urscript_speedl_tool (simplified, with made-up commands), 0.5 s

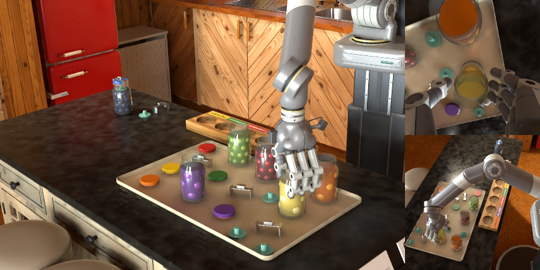R 201 717 1400, 0 100 0, 38 0 -92, 82, tips 0 -58 176, 30 47 178, 0 47 178, -30 47 178. Base. Camera 816, -2 38 92, 100 5 0

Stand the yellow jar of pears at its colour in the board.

speedl(in_tool([0.000, 0.000, 0.007, 0.00, 0.00, 0.00]), a=5)
rq_move(164)
set_thumb([0.000, 0.030, -0.004])
set_index([0.000, -0.019, -0.002])
set_middle([0.000, -0.017, -0.003])
set_ring([0.000, -0.019, -0.002])
set_base([0.000, 0.000, 0.000])
